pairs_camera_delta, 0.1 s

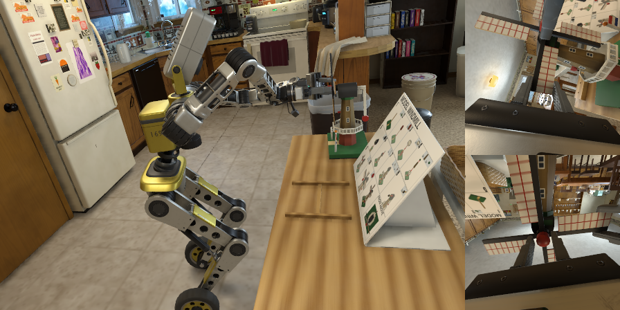R 363 -251 1247, 96 -7 -27, 24 -27 93, 34. L 414 -283 1353, 59 19 -79, 16 92 35, 39. Base. Camera 624, -16 -89 -43

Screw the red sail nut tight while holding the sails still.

R: position x=+0 y=+0 z=+0 rotation rx=-26.0 ry=+2.3 rz=+6.9 | L: position x=+0 y=+0 z=+0 grip=-11 | base forward=+0 left=+0 turn_left=+0.0
